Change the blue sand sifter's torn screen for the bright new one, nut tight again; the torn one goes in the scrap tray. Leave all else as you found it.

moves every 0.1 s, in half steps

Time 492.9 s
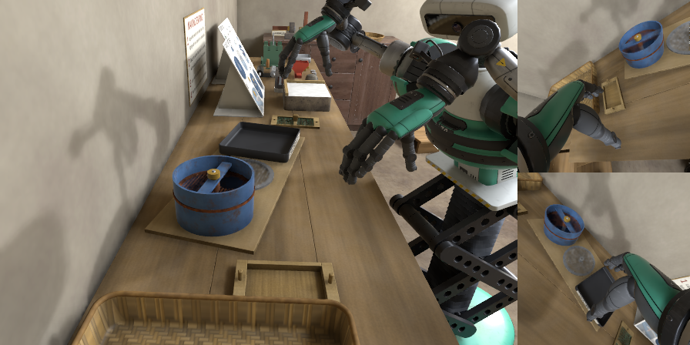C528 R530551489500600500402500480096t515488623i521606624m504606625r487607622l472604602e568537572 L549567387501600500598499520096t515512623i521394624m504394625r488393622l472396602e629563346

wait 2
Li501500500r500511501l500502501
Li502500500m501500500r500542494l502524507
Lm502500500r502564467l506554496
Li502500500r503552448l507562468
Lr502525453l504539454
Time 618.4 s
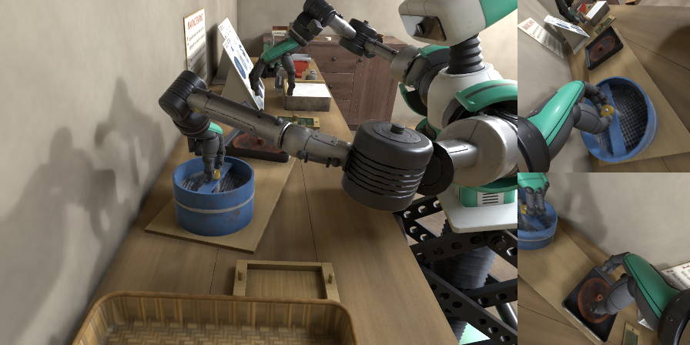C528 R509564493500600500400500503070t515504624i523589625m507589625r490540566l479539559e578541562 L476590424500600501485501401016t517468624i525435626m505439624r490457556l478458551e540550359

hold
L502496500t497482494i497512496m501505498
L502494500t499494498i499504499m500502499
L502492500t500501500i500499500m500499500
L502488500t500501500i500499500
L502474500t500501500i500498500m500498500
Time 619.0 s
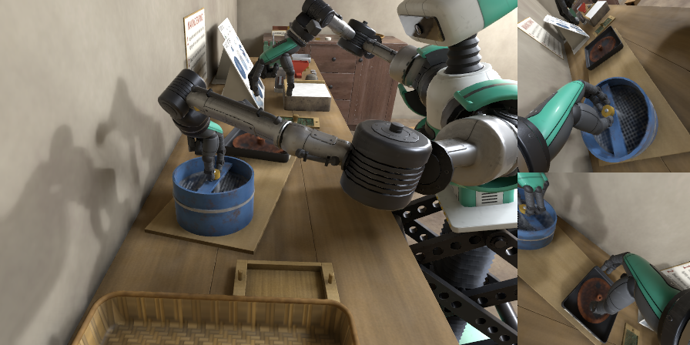C528 R509565494500600500400500503070t515504624i523589625m507589625r490540566l479539559e578541562 L476589424500600500485500401020t517471624i525434626m505438624r490457556l478458551e540550359

L502456500t500501500i500498500m500498500
L504432496t499506500i500495500m500494501r500501501l500501501
L509414488500494500500t499511500i499490500m500487501r500501502l501503503
L517418475500470500500t499516500i499486500m501482501r500502506l500501504e530468465
L526434461498442500500t499518500i499484500m501480501r500501504l501501503e553474435
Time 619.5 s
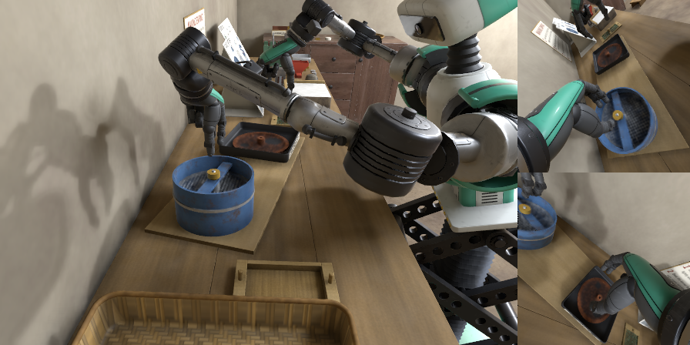C528 R509565494500600500400500503070t515504624i523589625m507589625r490540566l479539559e578541562 L477572422500600500494500400041t516481624i524424626m505425625r490458558l478461553e542544357

L535450448500428500500t499519500i499483500m501481501r500503504l501500506e570488419
L539456440500422500500t499514500i500487500r500501505e576496422
L541458438500422500500m500493500e578500430
L541460440500422500500l500500502
L541458442502422500500r500500502
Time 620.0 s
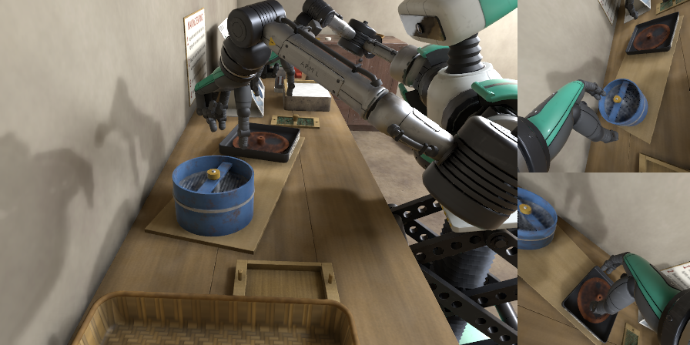C528 R509565494500600500400500503070t515504624i523589625m507589625r490540566l479539559e578541562 L487560407499600499560499420079t515500625i524406626m506406626r491460565l479461559e561543338

L539462444502426500500
L532468454500440498500
L522478467500456498500
L511488485500476498500
hold
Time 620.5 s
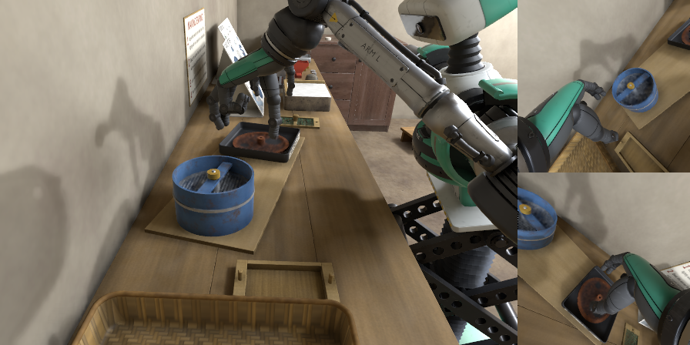C528 R509565494500600500400500503070t515504624i523589625m507589625r490540566l479539559e578541562 L495553396500600500590500457080t515501625i524406626m506406626r491460566l479461560e569544333

L500498500
L500500500498500500500
hold
hold
hold
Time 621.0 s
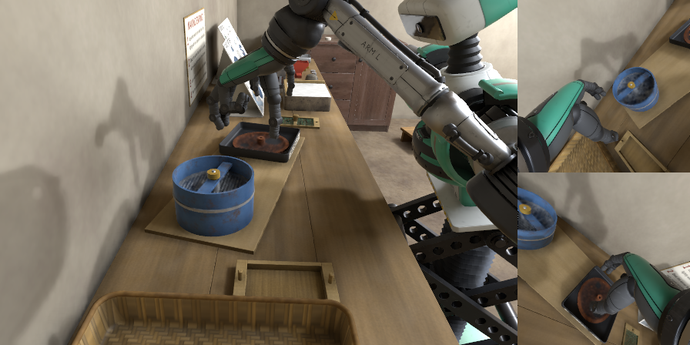C528 R509565494500600500400500503070t515504624i523589625m507589625r490540566l479539559e578541562 L495553396500600499590500457080t515501625i524406626m506406626r491460566l479461560e569544333

hold
hold
hold
hold
hold
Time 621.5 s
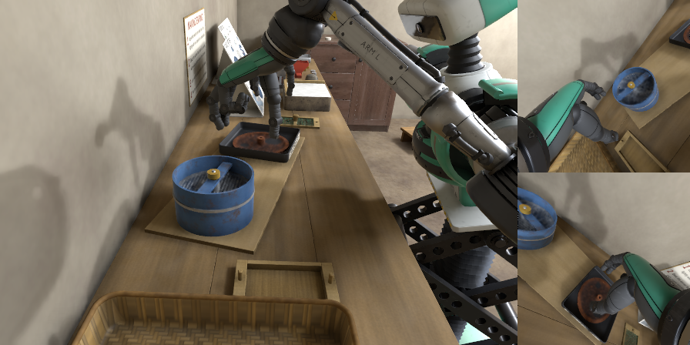C528 R509565494500600500400500503070t515504624i523589625m507589625r490540566l479539559e578541562 L495553396500600499590500457080t515501625i524406626m506406626r491460566l479461560e569544333

hold
hold
hold
hold
hold
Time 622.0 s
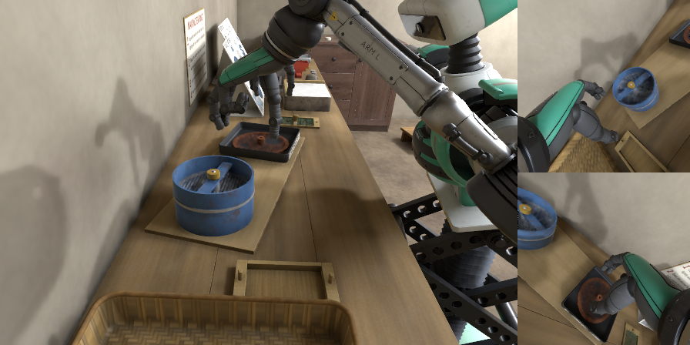C528 R509565494500600500400500503070t515504624i523589625m507589625r490540566l479539559e578541562 L495553396500600499590500457080t515501625i524406626m506406626r491460566l479461560e569544333

done
